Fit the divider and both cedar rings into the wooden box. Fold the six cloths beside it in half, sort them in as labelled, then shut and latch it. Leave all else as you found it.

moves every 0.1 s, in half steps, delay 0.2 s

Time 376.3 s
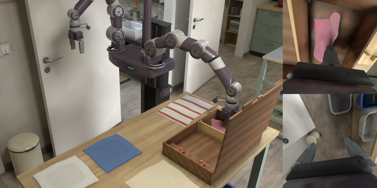C528 R396658689501600501569500428094e445561718 L619725571500600500573500569002e578626607

L512514514
L509514513
L509514513
L511514512
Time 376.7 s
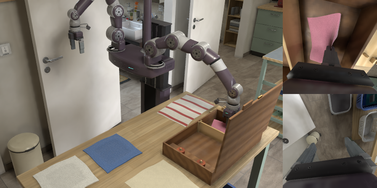C528 R396658689501600501569500428094e445561718 L622729574500600500573500569002e580629608

L510512511
L510512511
L507512510
L504506507
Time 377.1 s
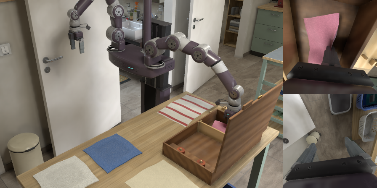C528 R396658689501600501569500428094e445561718 L624732576500600500573501569002e581632610

hold
hold
hold
L498498501500500500518
